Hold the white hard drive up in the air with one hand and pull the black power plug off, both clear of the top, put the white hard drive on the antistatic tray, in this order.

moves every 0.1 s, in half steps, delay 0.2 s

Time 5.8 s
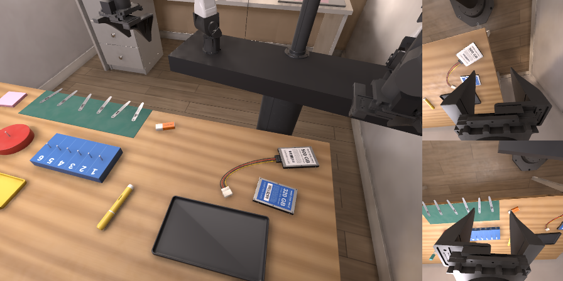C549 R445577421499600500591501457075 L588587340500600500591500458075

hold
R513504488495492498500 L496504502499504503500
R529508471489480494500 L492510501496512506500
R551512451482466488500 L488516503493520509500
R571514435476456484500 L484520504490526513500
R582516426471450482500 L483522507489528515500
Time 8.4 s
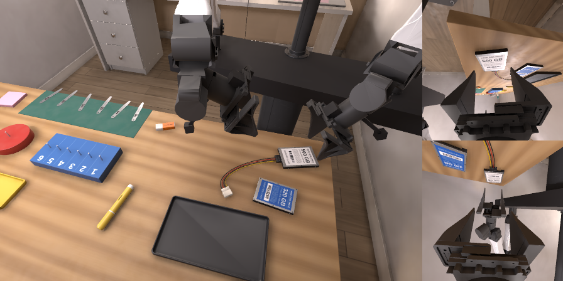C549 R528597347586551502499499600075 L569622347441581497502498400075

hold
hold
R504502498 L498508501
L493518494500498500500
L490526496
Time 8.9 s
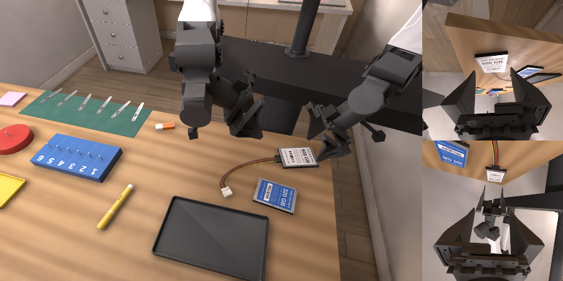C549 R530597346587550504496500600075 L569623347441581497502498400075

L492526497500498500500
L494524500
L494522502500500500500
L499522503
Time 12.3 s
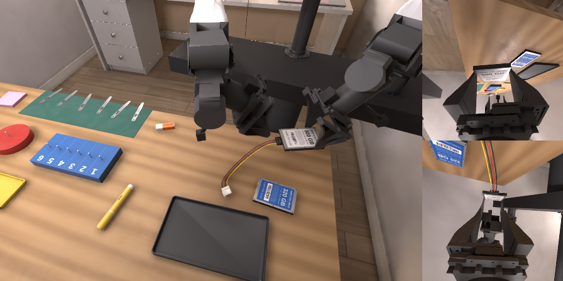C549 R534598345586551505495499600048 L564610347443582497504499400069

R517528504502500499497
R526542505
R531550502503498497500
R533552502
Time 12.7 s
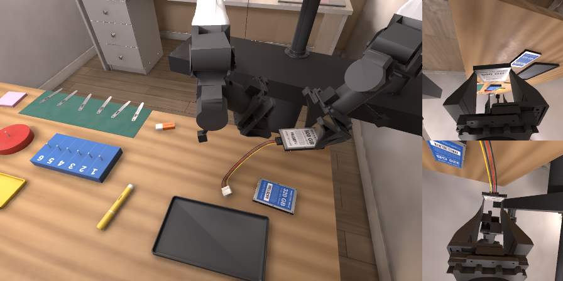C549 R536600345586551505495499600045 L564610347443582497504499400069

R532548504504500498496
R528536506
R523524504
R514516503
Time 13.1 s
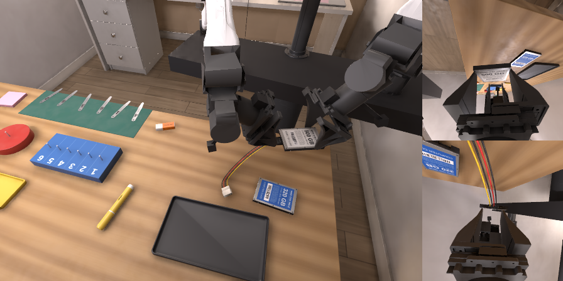C549 R542609345586550506494498600041 L564610347443582497504499400069

hold
hold
R502506504502500499470
hold
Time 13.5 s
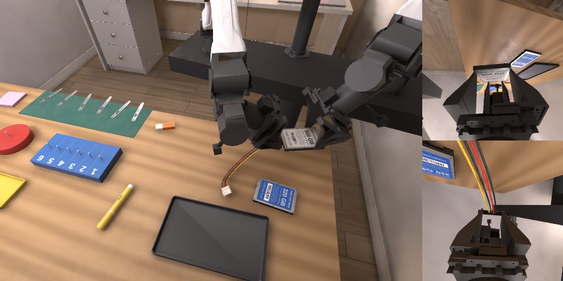C549 R544611345586550506495498600041 L564610347443582497504499400069

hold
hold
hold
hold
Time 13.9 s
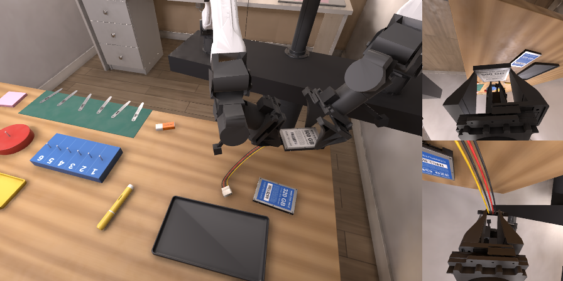C549 R544612346586550506495498600023 L564610347443582497504499400069

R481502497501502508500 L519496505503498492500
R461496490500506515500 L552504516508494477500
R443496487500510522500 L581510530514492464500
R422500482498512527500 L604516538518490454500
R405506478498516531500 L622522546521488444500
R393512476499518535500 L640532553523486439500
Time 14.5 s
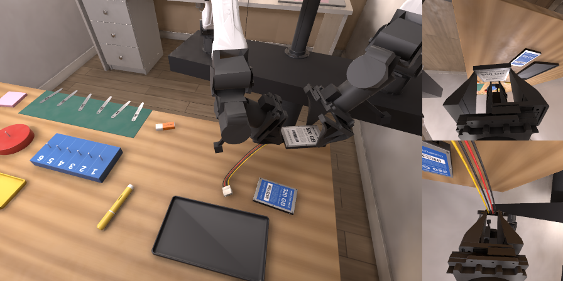C549 R544610346586551506495497600023 L566608347444583497505499400069

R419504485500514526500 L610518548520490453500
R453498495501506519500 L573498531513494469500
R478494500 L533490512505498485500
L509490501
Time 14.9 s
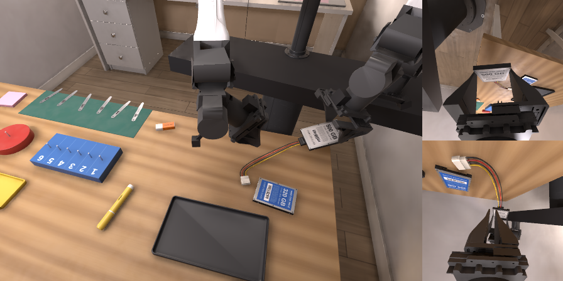C549 R528611343576565499505497600011 L586611355474596505513509401069

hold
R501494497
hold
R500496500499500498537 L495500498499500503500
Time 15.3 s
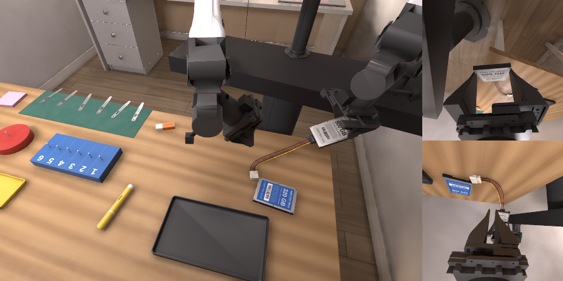C549 R527611343574567499505496600011 L589611356478597507514510401069

R510486503498496494500 L471504488494502513500
R522472506498492490500 L445506477490506523500
R523462508498492486500 L425504470488508533500
R526456507498492484500 L417500471487508538500
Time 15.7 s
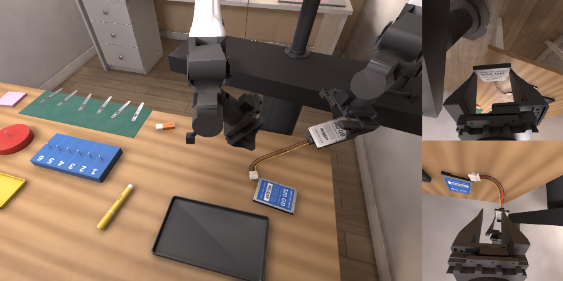C549 R528609344576565500503496600048 L587611355474597505512509401069

R528456506495492483500 L415496472488506539500
R528456504495492483500 L415494472487506538500
R524462505497492486500 L427492474489504532500
R520470503497494488500 L442490478492504527500
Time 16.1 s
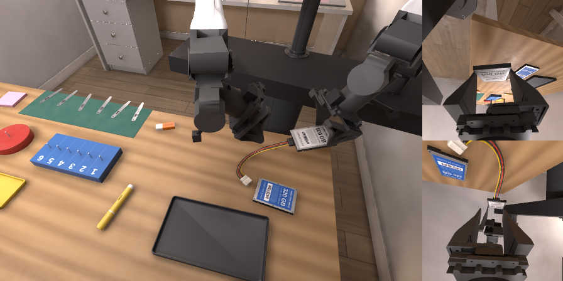C549 R532603345582556504498497600048 L572612350453588499507503400069

R513482501 L464492486494504517500
L479494496
hold
L490494497
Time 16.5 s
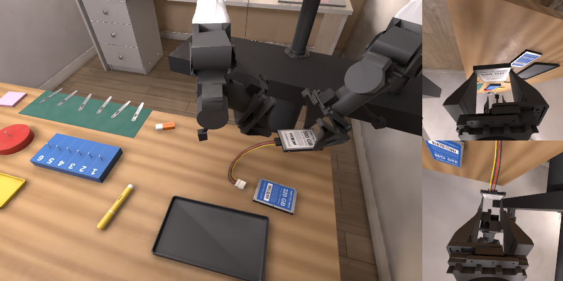C549 R535598346586551506495498600048 L563611347441581497504499400069

hold
hold
hold
hold
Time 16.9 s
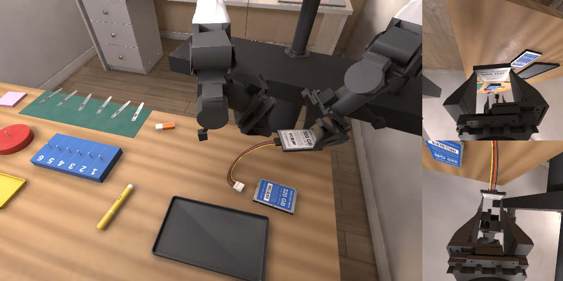C549 R535598346586551506495498600048 L563611347441581496504499400069

hold
hold
hold
hold
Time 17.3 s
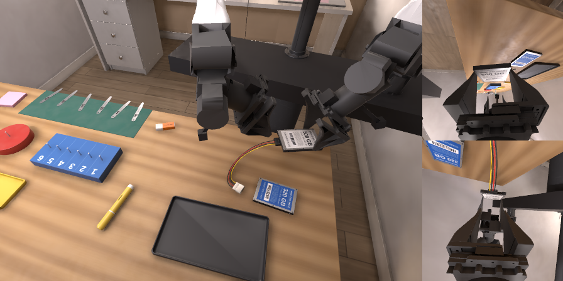C549 R535598346586551506495498600048 L563611347441581496504499400069

hold
R508512499500500500500
R514530498503500501497
R520546501
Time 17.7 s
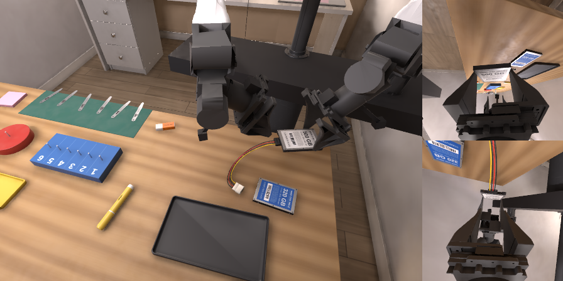C549 R535599346586551506495498600048 L563611347441581496504499400069

R523554504503498501500
R528554506
R530548505501500502496
R526536505501500502500
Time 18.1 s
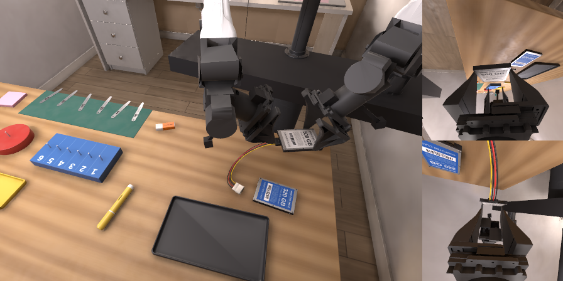C549 R539606345585552506494498600045 L563611347441581496504499400069

R519528505
R512516502
hold
hold
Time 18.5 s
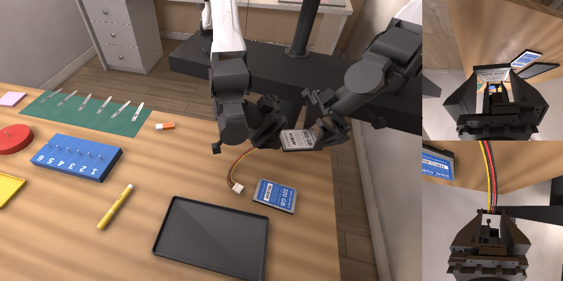C549 R544612346585552506494498600041 L563611347441581496504499400069

R501508502503500501470
hold
R501506502
hold
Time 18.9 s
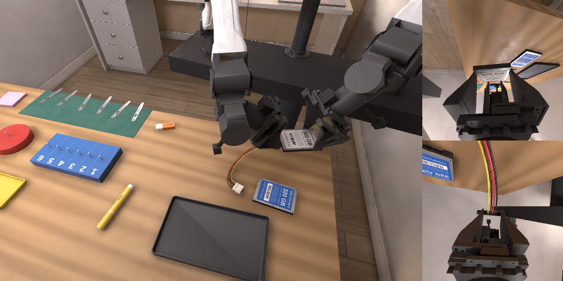C549 R544613346585552506494497600023 L563611347441581497504499400069

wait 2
R480496497501504508500 L519498505503496490500
R460490492500506515500 L549502515508494477500
R442488489500508522500 L578506527514492464500
R423492486500512526500 L606516537518488454500
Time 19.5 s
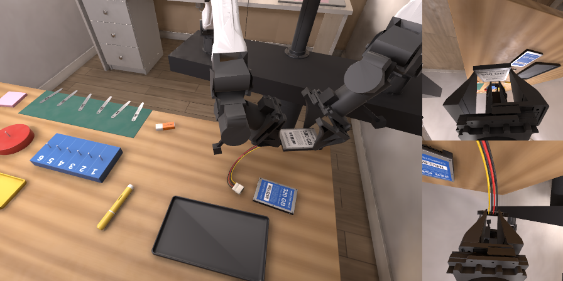C549 R543611346585552506495497600023 L564609347442582497505500400069

R407500484499514530500 L626526546521486446500
R393508481500516537500 L645536554524486436500
R381516479501520540500 L663542561527484429500
R370520477500522543500 L679546568529482422500
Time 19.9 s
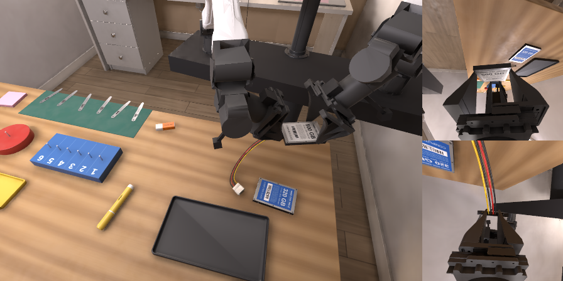C549 R543606346585553506495497600023 L565605347444583497505500400069

R384512480499518535500 L664538569528486430500
R434502492499508524500 L600510550518494458500
R483494500 L548494522507498480500
R498492501
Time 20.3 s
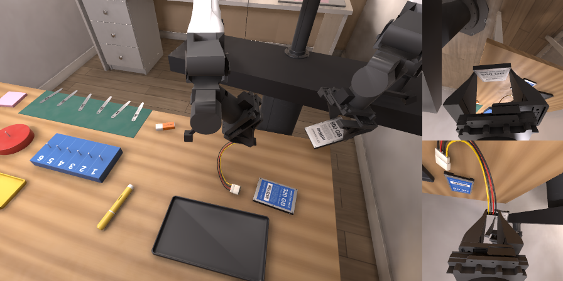C549 R524609343573568498507496600023 L588610356476597506515510402069

L495492493
hold
hold
hold
